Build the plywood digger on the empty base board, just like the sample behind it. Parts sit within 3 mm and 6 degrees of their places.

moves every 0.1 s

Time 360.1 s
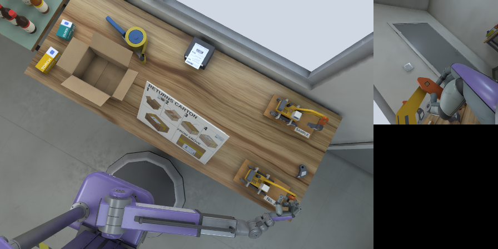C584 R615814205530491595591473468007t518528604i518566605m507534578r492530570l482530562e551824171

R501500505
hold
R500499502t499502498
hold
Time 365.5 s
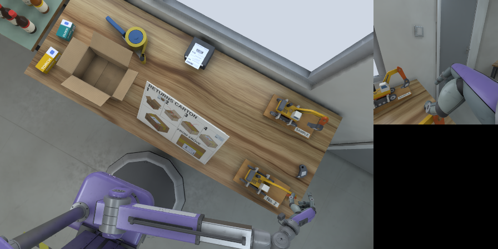C584 R617792211513575564597476509027t515515622i515578623m507537586r492532578l482533570e559769174

R517509531474501504500t500498500i500500499m499500501r500500499l501500500
R518515529474502504500t500502500i499500500
R518520528474502503500t500502500i500503500m500500501l500500501
R518524525474502502500
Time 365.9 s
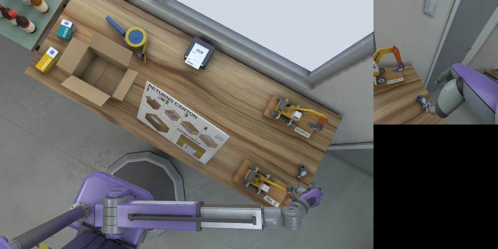C584 R625800222510594532598485514023t515518622i515576623m506536587r492532578l482532570e568763195

R518528523474502502500
R517531521475502501500
R517533520475502501500
R517536519475502500500
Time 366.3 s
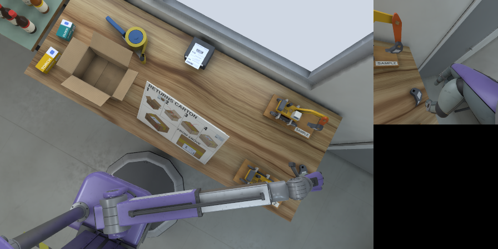C584 R633813229508600497599492515022t515519622i516576623m506536587r492532578l482532570e576768216

R517538517475501499500
R516540516475500499500
R516541515476500499500
R515541512477499499500
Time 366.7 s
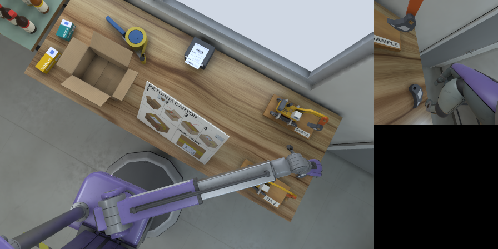C584 R640830235509593463599497517022t515519622i516576623m506536587r492532578l482532570e583782236

R514542510478498498500
R511538507482499499500
R507531503488499500500
R504520500493500500500
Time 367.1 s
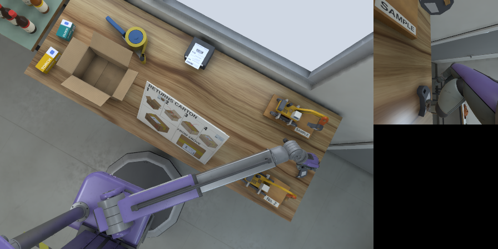C584 R644845237511582443598500519022t515519622i516576623m506536587r492532578l482532570e588799248

R501509499
R500502499
hold
R499499500
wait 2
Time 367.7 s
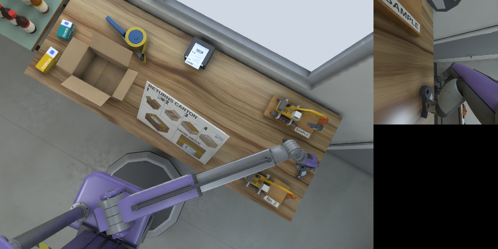C584 R645846236511581442598500519022t515519622i516576623m506536587r492532578l482532570e589802249

hold
hold
hold
R499498499
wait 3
R500503498
R500507496
R500508496
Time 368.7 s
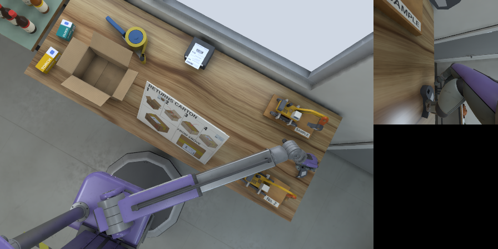C584 R645848236511581442598500519022t515519622i516576623m506536587r492532578l482532570e589803248

R500507496
R500507497
R500507497
R500504498
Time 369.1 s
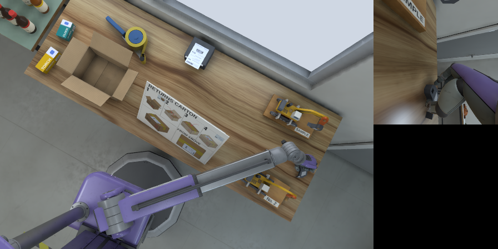C584 R645851234511581442598500519022t515519622i516576623m506536587r492532578l482532570e589806247

R499501499
hold
Rt500503500i500495500
Rt500505500i500494500
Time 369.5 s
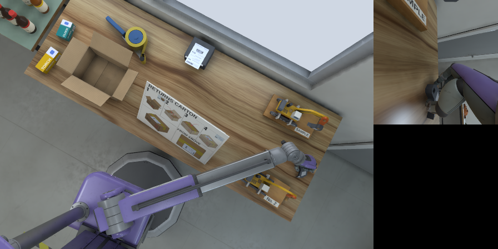C584 R645852234511581442598500519019t515521622i516573623m506536587r492532578l482532570e589807247

Ri500494500
Rt500504500i500493499
Rt500504500i500493499
Rt500501500i500497500
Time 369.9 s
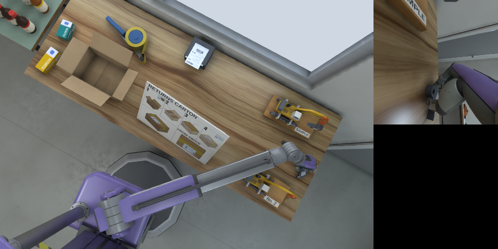C584 R645852234511581442598500519013t515524622i515567623m506536587r492532578l482532570e589807247

Rt500506498i500496499m500500499l501500500
Rt500511496i501490498m500498496r500499496l501499497
Rt501515495i502485497l502499496
Rt501514496m500498496r500499496
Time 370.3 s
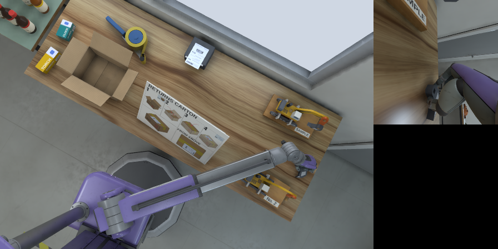C584 R645852234511581442598500519010t515526621i515567623m507534584r492531575l483531567e589807247

Rm500498496r500499496l502500496
Rm500498496r500499496l501499496
Rm500499496r500499496l501499496
Rm500499496r500499496l501499496
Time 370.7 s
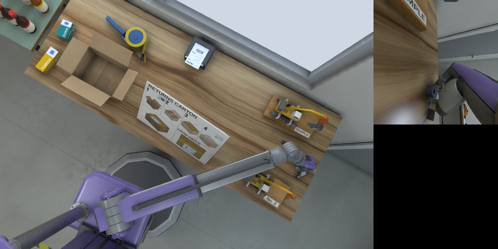C584 R645852234511581442598500519009t515526621i515566623m507533578r492529570l483530561e589807247

Rm500499496r500499496
R499498500m500499496r500499496l501500498
R499493500m500499496r500499496l500501498
R499487499
R500482499m500500497r500500497l500501499
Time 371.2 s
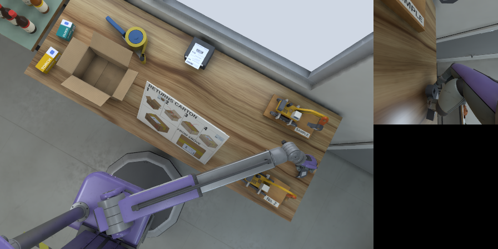C584 R645849234511581442598500519008t515526621i515566623m507532574r492528566l483530558e589805247

R500479497501501500500
R501475489506504499500
R502471480511507499500m500501498r499500497
R503470471517509500500
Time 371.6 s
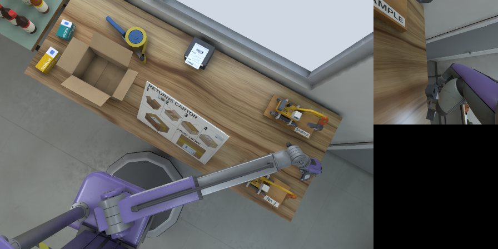C584 R646840230509585448599498513008t515526621i515566623m507532572r492528565l483531557e590796242

R504469465520511500500
R502471460522511500500
R500475460523511500500
R496479459524511500500
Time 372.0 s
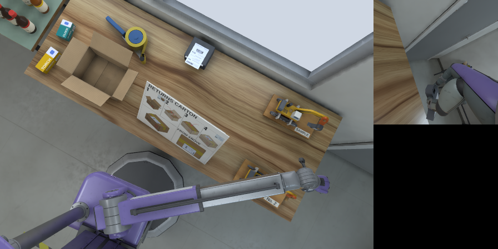C584 R647829216502597476600497497009t515526621i515566623m507533570r492528564l483531557e593782221

R492483459524511499500
R486487460523510497500
R480492462523511496500
R474497465523511495500
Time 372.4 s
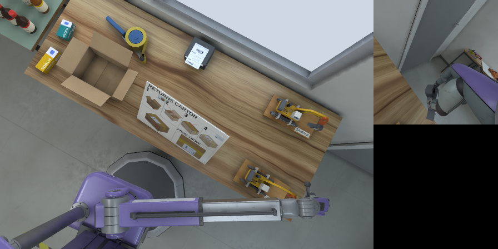C584 R642824201504599509598498481009t515526621i515566623m507533570r492528564l483531557e587778197

R470501467523511494500
R467504470523511494500
R464507474523511494500
R463509480522511493500
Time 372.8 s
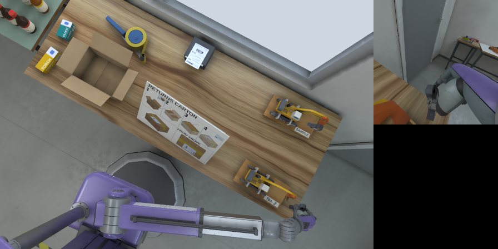C584 R629826189516590540594499465009t515526621i515566623m507533570r492528564l483531557e569784178

R462510485522511493500
R463512494522511494500
R466512503521510495500
R476510511517507497500
